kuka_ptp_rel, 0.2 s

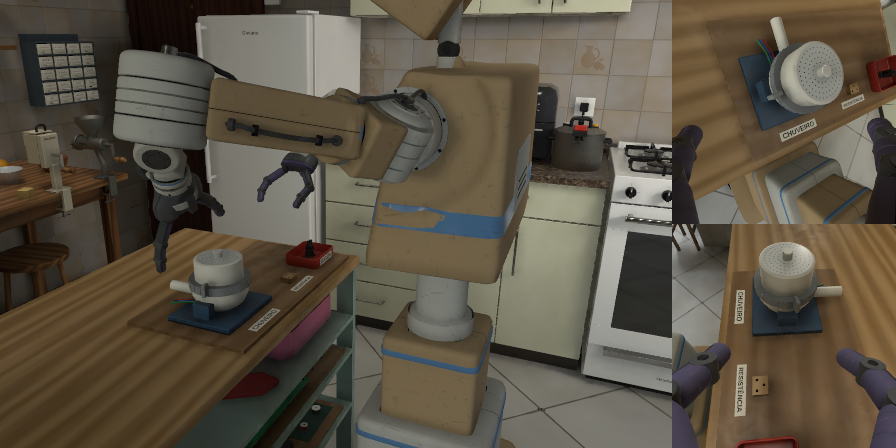R joints 59 43 -46 97 -71 11 142, 425 -125 200, 8 78 -62, 99 -10 0, 84, tips 0 -51 146, 0 50 146. L joints 118 60 -116 119 -45 12 -127, 408 222 224, 25 -52 -82, -25 -85 46, 126, tips 0 75 146, 0 -74 147. Torso joints 523. Base. Camera -201 970 562, 38 -87 -32, -92 -40 0

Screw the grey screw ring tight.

R: GRIP(84.5)
L: PTP_REL {A1 -0.04, A2 -0.33, A3 0.14, A4 -0.04, A5 0.03, A6 -0.07, A7 0.31}
